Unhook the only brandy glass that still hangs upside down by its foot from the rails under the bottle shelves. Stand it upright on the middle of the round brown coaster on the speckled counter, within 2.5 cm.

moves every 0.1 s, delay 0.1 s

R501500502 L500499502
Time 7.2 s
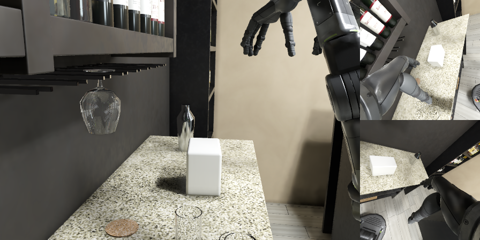C512 R621504522500600500441500580096t515488623i521606624m504606625r487607622l472604602e686515511 L557504464500600500560500420096t515512623i521394624m504394625r487393622l472396602e585522410

L494504500499501503500
L485511497499504508500
L474519494498506514500
L465525492497508519500
L460529492494508523500
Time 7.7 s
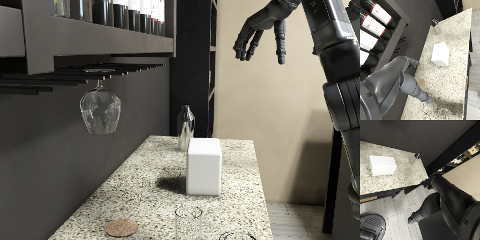C512 R622504522500600500441500580096t515488623i521606624m504606625r487607622l472604602e687515511 L548511461484599498553507416096t515512623i521394624m504394625r487393622l472396602e579528401

L459529494492507524500
L459527496490504525500
L460525497489503525500
L459525498488501526500
L458524497487500525500
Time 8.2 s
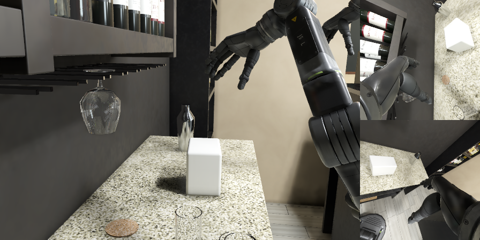C512 R622504523500600500441500580096t515488623i521606624m504606625r487607622l472604602e687515511 L525524457444581485542512410096t515512623i521394624m504394625r487393622l472396602e571542391

L457523498486499525500
L456522498485498525500
L456521499485496525500
L456520499485494524500
L456519499484493524500
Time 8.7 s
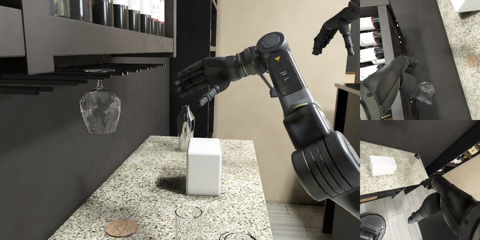C512 R621504522500600500441500580096t515488623i521606624m504606625r487607622l472604602e687515511 L502534454419546464543507410096t515512623i521394624m504394625r487393622l472396602e564553387

L456518498483493524500
L455517497483492525500e483527502
R500500502 L455515495483491524500
L455513493484490523500
L456510490484490522500
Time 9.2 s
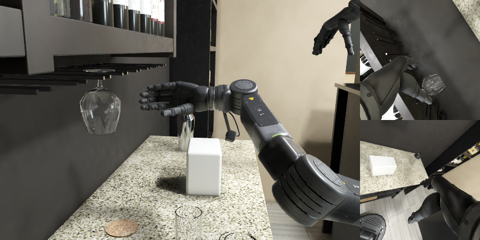C512 R621504523500600500441500580096t515488623i521606624m504606625r487607622l472604602e687515511 L480540451416499446554501416096t515512623i521394624m504394625r487393622l472396602e557564388

L463507490487492518500
L472503490490494513500
L484500494494497508500
L494499498497499504500
hold
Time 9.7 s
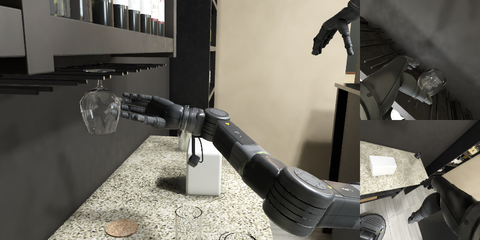C512 R621504523500600500441500580096t515488623i521606624m504606625r487607622l472604602e687515511 L468542446424475440562500421096t515512623i521394624m504394625r487393622l472396602e554568389

hold
hold
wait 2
L501498501
L501497502
hold
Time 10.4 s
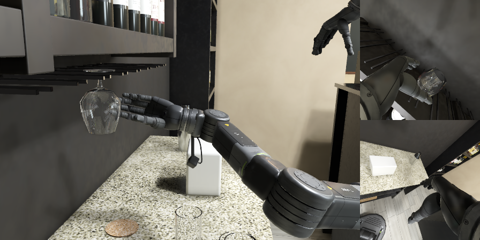C512 R621504523500600500441500580096t515488623i521606624m504606625r487607622l472604602e687515511 L468542446424474441562500421096t515512623i521394624m504394625r487393622l472396602e554569389

hold
hold
L495497496
L488495490
L481492484
L477491482
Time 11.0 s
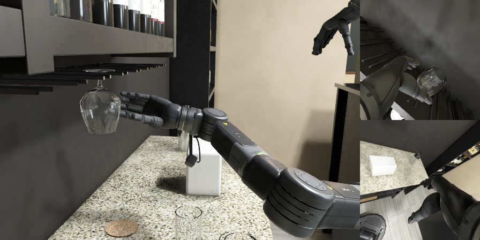C512 R621504523500600500441500580096t515488623i521606624m504606625r487607622l472604602e687515511 L465540443424474441562500421096t515512623i521394624m504394625r487393622l472396602e554569389

L477490483
L481491486
L486493491
L491495494
L495497498
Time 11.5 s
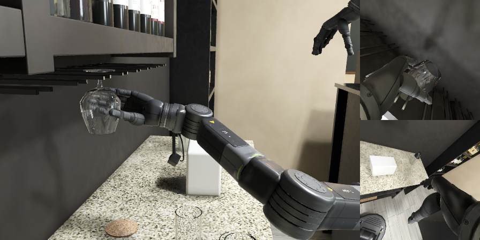C512 R621504523500600500441500580096t515488623i521606624m504606625r487607622l472604602e687515511 L455537436424474440562500421096t515512623i521394624m504394625r487393622l472396602e554569389

L499498500
hold
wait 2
Lt500498501i500502501m500503500r500503500l500502501
Lt500496501i500505501m500505500r500505500l500503502
Lm500505500r500505500
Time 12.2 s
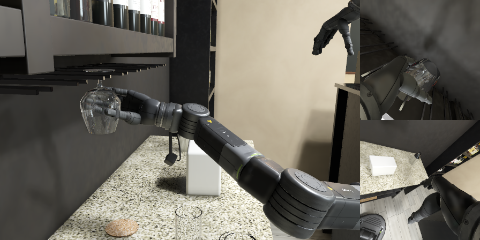C512 R621504523500600500441500580096t515488623i521606624m504606625r487607622l472604602e687515511 L454536435424474441562500421096t515510624i521397625m504397625r488396622l472398603e554569389

Lt500493501i500506500m500505500r500505500
Lt500494500i500505500m500505500r500505500l500503502
Lt500495500i500505500m500505500r500505500l500504502
Lt500496500i500505500m500505500r500505500
Lt500495500i500505500m500505500r500500501l500502501
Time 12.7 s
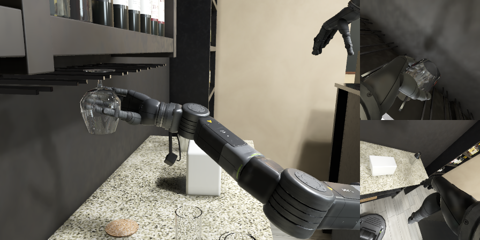C512 R621504523500600500441500580096t515488623i521606624m504606625r487607622l472604602e687515511 L454536435424474441562500421082t515502624i521405625m504404625r488403621l472402606e554569389

Lt500495500i500505500m500505500r500498500l500502501
Lt500495500i500505500m500505500l501502501
Lt500501500i500505500m500501500l501503501
Li500505500l500504502
Lt500494500i500502500m500501500r500501500l500507502
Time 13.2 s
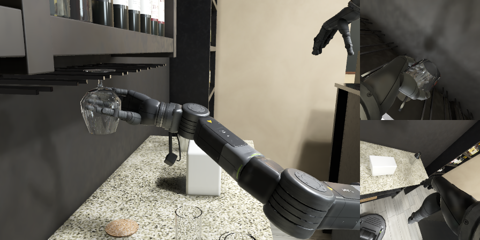C512 R621504523500600500441500580096t515488623i521606624m504606625r487607622l472604602e687515511 L454536435424474441562500421074t515500624i521413625m504408625r488402621l472406607e554569389

Lt500483500i500504500m500504500r500502500l500507502
Lt501475499i500508500m500506500r500503500
Li500510500r500504501
Lt500477498i500513499m500508499l500502500
Ll500503500
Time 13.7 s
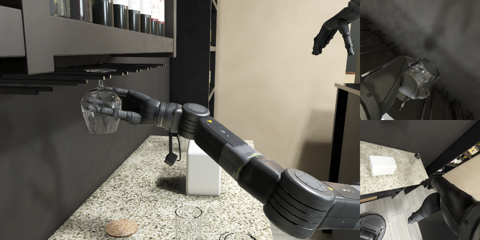C512 R621504523500600500441500580096t515488623i521606624m504606625r487607622l472604602e687515511 L454536435424474441562500421067t516494625i521414625m504410625r488403622l473414609e554569389

Li500512500r500503500
Li500511500r500502500
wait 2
L503495501
L506492501500499500500
L513492500500498500500
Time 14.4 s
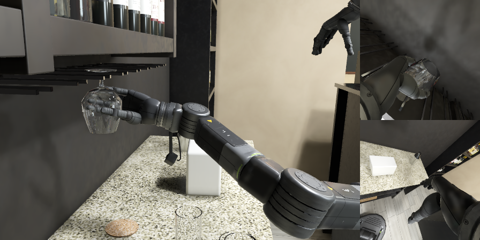C512 R621504523500600500441500580096t515488623i521606624m504606625r487607622l472604602e687515511 L455535435424474440562500421066t516494624i522415625m504411625r488404622l472416609e554568389

L520495499500496500500
L527497497500495500500
L531498496500494500500
L533499496500494500500
L535499496500493500500
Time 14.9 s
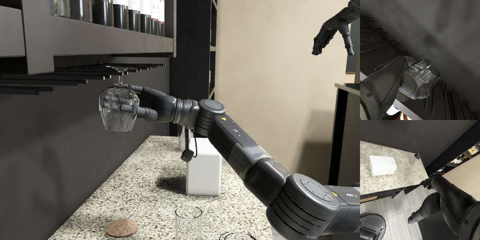C512 R621504523500600500441500580096t515488623i521606624m504606625r487607622l472604602e687515511 L468534433429474435568500426066t516494624i522415625m504411625r488404622l472416609e555572386

L538499496500493500500
L540498495500492500500
L542499495499492499500
L542501495497493498500e501506497
L541505496492494494500e501507496
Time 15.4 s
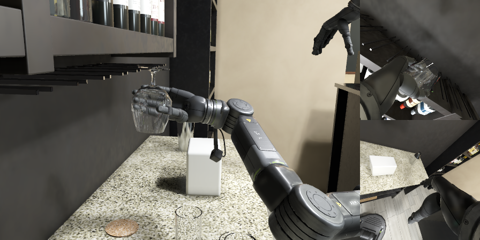C512 R621504523500600500441500580096t515488623i521606624m504606625r487607622l472604602e687515511 L487535430437474427576498435066t516494624i522415625m504411625r488405622l472416609e556575383

L537510497485494489500e503502495
L526515500478496484500e507495492
L516519503473498481500
L505522505469500479500
L499522507468501478500
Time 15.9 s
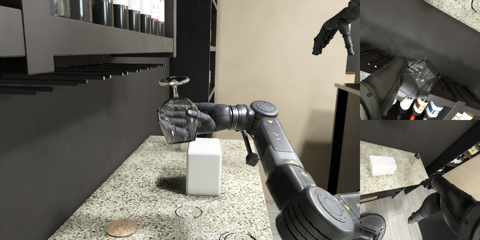C512 R621504523500600500440500580096t515488623i521606624m504606625r487607622l472604602e687515511 L498542430432464436572455447066t515494624i522415625m504411625r488405622l472416609e559573380

L493522508468503479500
L490521509467504480500
L488521510467505482500
L486521511468506483500
L485522512468506483500
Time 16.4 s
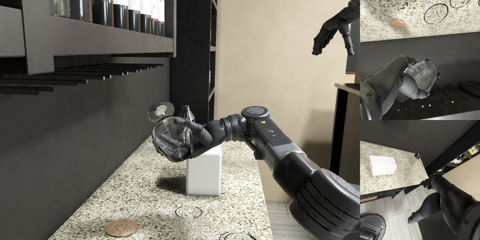C512 R621504522500600500441500580096t515488623i521606624m504606625r487607622l472604602e687515511 L493554435415461463548414481066t515494624i522415625m504411625r488405622l472416609e564564380

L483521512467507484500t502477498i498512500m500506500r500502500
L483520513467508486500
L482520513468508487500
L481520514468508487500
L480520515467509488500e495487517
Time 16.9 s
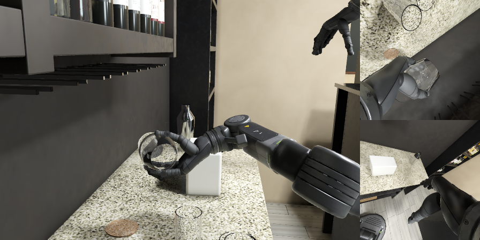C512 R621504522500600500441500580096t515488623i521606624m504606625r487607622l472604602e687515511 L483565441404472494525408529066t515494624i520414625m504411625r488405622l472416609e564554386

L480520516467509490500e494487519
L480521517467509490500
L480521518467509491500
L480521519467510492500
L480521519467510493500
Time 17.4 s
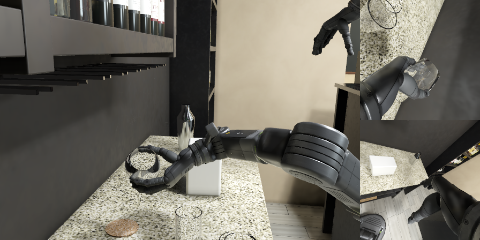C512 R621504523500600500441500580096t515488623i521606624m504606625r487607622l472604602e687515511 L473577450402493520519434572066t515494624i520414625m504411625r488405622l472416609e561547398

L480522519467509494500
L480524520467509495500
L480526521468509495500
L481525521469508496500
L483524520471507497500
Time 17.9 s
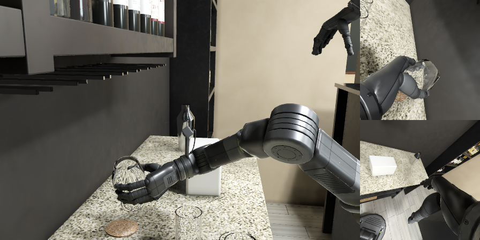C512 R621504523500600500441500580096t515488623i521606624m504606625r487607622l472604602e687515511 L462590460407517531528479594066t515494624i520414625m504411625r488405622l472416609e555544416

L487522515477506498500
L493518510486504499500
L498510504494502500500
hold
L501498500
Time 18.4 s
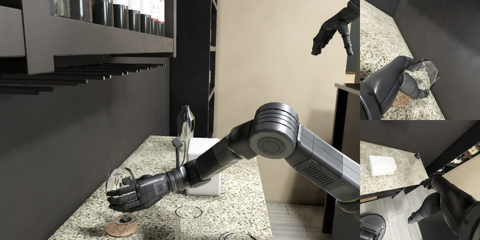C512 R621504523500600500441500580096t515488623i521606624m504606625r487607622l472604602e687515511 L458599465409526532533500594066t515494624i520414625m504412625r488405622l472416609e552546426

hold
Lt503478498i501513500
hold
hold
L502498500
hold
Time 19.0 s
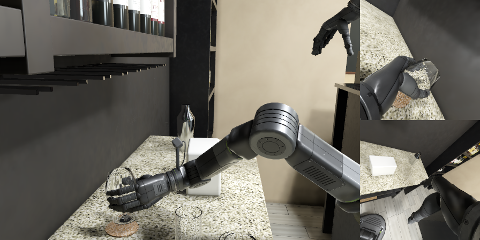C512 R621504523500600500441500580096t515488623i521606624m504606625r487607622l472604602e687515511 L458599464409526532533500594066t516494624i521415625m504412625r488405622l472416609e552546426

hold
hold
L501502500500500501500
L501505500500500502500
L500509500501500503500
L500510500502500504500
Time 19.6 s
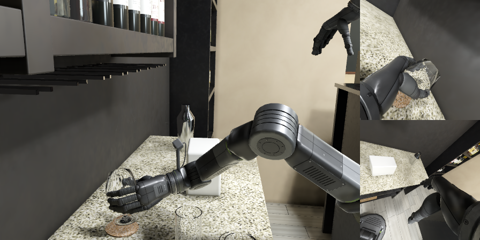C512 R621504523500600500441500580096t515488623i521606624m504606625r487607622l472604602e687515511 L458600464409525532533500594066t516494624i521415625m504412625r488405622l472416609e552546426

L500511500502500504500
L501509501501500503500
L501506501500500502500
L501505501
L501503500
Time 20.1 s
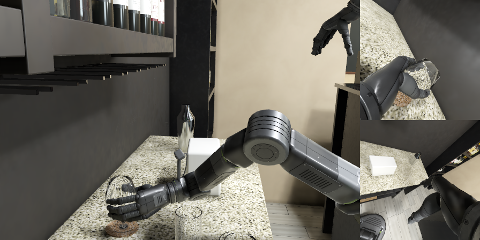C512 R621504523500600500441500580096t515488623i521606624m504606625r487607622l472604602e687515511 L458605464407519533533500594066t516494624i521415625m504412625r488405622l472416609e549550428

L501503500
hold
hold
hold
Lt500489500i499506500m500503500
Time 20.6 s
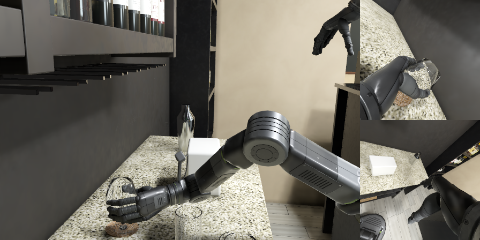C512 R621504523500600500441500580096t515488623i521606624m504606625r487607622l472604602e687515511 L458606464407518533533501594066t517494624i522415625m505412625r488405622l472416609e549551429

Lt499500500i500501500m500500501r500499500
Lt500501500i500499500m500499500l500499500
Lt500501500i500498500m500498500r500498500l500498500
Lt500501500i500497500m500497499r500497500
Lt499502500i500497500m500497500r500497500l500497500
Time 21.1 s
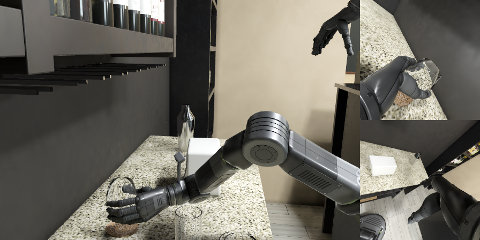C512 R621504523500600500441500580096t515488623i521606624m504606625r487607622l472604602e687515511 L457607464407519533533500594071t517497624i522412625m505410625r488403622l472414609e549551429

Lt498507500i500490500m500492500r500492500l500490497
Lt498513499i499486500m500487500r500491500l500486495
Lt499513499m499487500l500486494
Lt500507499i500493499
Ll500496498
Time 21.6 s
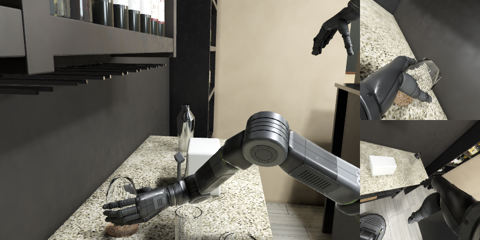C512 R621504523500600500441500580096t515488623i521606624m504606625r487607622l472604602e687515511 L457607464407519533533500594096t516512623i521396625m504394626r488393622l472397603e549551429

Li500498499
hold
Lt499500500
hold
hold
hold
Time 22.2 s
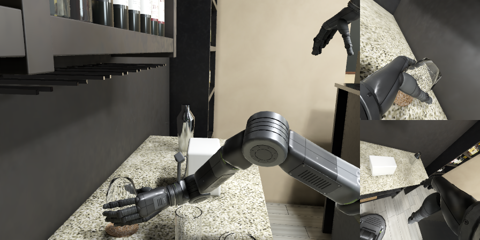C512 R621504523500600500441500580096t515488623i521606624m504606625r487607622l472604602e687515511 L457607464407519533533500594096t515512623i521399626m504394626r488393622l472396602e549551429

hold
L507495499
L517488495
L529478491e514483477
L537467487
L540460486
L537456487e527477465
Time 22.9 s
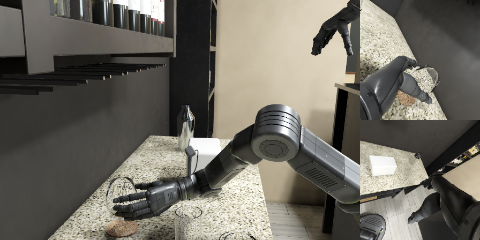C512 R621504523500600500440500580096t515488623i521606624m504606625r487607622l472604602e687515511 L467599461407519533533500594096t515512623i521399626m504394626r488393622l472396602e554545421

L531460489e523486464
L523468493e518492472
L513480496
L506490499
L501497501
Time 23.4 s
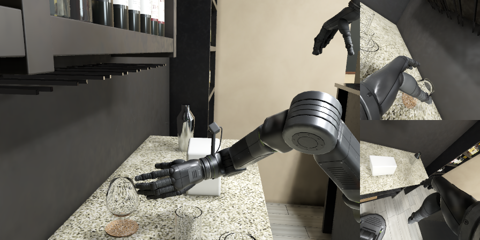C512 R621504522500600500440500580096t515488623i521606624m504606625r487607622l472604602e686515511 L481582456407519533533500594096t515512623i521399626m504394626r488393622l472396602e566536407

hold
hold
hold
hold
hold
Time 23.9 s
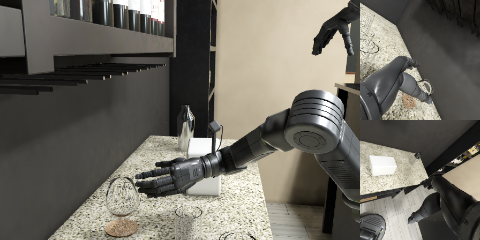C512 R621504523500600500441500580096t515488623i521606624m504606625r487607622l472604602e687515511 L481582456407519533533500594096t515512623i521399626m504394626r488393622l472396602e565536407

hold
hold
hold
hold
hold
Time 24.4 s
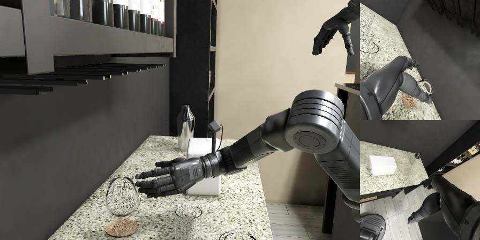C512 R621504523500600500441500580096t515488623i521606624m504606625r487607622l472604602e687515511 L481582456407519533533500594096t515512623i521399626m504394626r488393622l472396602e565536407

done
